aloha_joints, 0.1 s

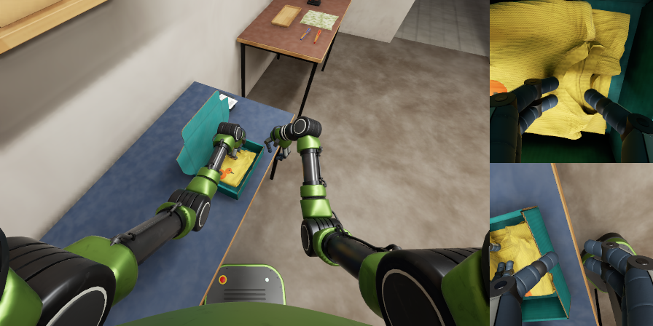R joints -1 17 92 36 -80 131, 615 -132 141, 4 9 -100, -58 -81 -9, 30, tips 0 -24 146, 12 23 146, -12 23 147. L joints -16 30 58 6 -51 165, 681 42 48, -1 6 -100, 88 -47 -4, 29, tips 0 24 145, 12 -23 147, -12 -23 147. Torso joints 689. Base. Head 0 58. Camera 104 -1 880, 53 0 -85, 0 -100 0
[-0.288, 0.522, 1.016, 0.108, -0.883, 2.880, 0.23, 0.000, 0.024, 0.145, 0.012, -0.023, 0.147, -0.012, -0.023, 0.147, -0.026, 0.297, 1.605, 0.624, -1.399, 2.280, 0.24, 0.000, -0.024, 0.146, 0.012, 0.023, 0.146, -0.012, 0.023, 0.147, 0.689, 0.000, 0.000, 0.000, 0.002, 1.012]

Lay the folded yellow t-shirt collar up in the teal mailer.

[-0.287, 0.524, 0.983, 0.112, -0.850, 2.875, 0.23, 0.000, 0.024, 0.145, 0.012, -0.023, 0.147, -0.012, -0.023, 0.146, -0.025, 0.297, 1.605, 0.624, -1.399, 2.280, 0.24, 0.000, -0.024, 0.146, 0.012, 0.023, 0.147, -0.012, 0.024, 0.147, 0.689, 0.000, 0.000, 0.000, 0.001, 1.012]
